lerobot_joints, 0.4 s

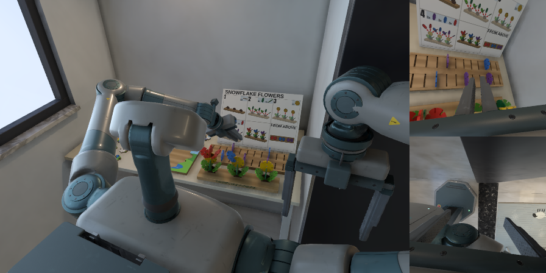R joints 6 122 58 140 -21 95 -109, 186 -277 421, 0 0 -100, 0 -100 0, 128. L joints 108 36 -114 110 -121 46 109, 729 96 190, 62 -31 -72, 13 -87 48, 12. Torso joints 612. Base. Camera -216 -247 845, 74 40 -54, 44 -89 -5
{"right_j1.pos": 5.9, "right_j2.pos": 122.4, "right_j3.pos": 58.3, "right_j4.pos": 140.0, "right_j5.pos": -20.8, "right_j6.pos": 95.0, "right_j7.pos": -109.4, "right_grip.pos": 100, "left_j1.pos": 108.2, "left_j2.pos": 36.3, "left_j3.pos": -113.6, "left_j4.pos": 109.8, "left_j5.pos": -121.1, "left_j6.pos": 45.9, "left_j7.pos": 108.7, "left_grip.pos": 10, "t1.pos": 612.0, "forward.pos": 0.0, "left.pos": 0.0, "turn_left.pos": 0.0}

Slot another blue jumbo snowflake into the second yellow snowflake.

{"right_j1.pos": 6.0, "right_j2.pos": 122.4, "right_j3.pos": 58.3, "right_j4.pos": 139.9, "right_j5.pos": -20.7, "right_j6.pos": 95.1, "right_j7.pos": -109.4, "right_grip.pos": 100, "left_j1.pos": 106.9, "left_j2.pos": 14.0, "left_j3.pos": -117.4, "left_j4.pos": 85.5, "left_j5.pos": -109.3, "left_j6.pos": 54.1, "left_j7.pos": 95.2, "left_grip.pos": 17, "t1.pos": 611.9, "forward.pos": -0.1, "left.pos": 0.0, "turn_left.pos": 0.0}
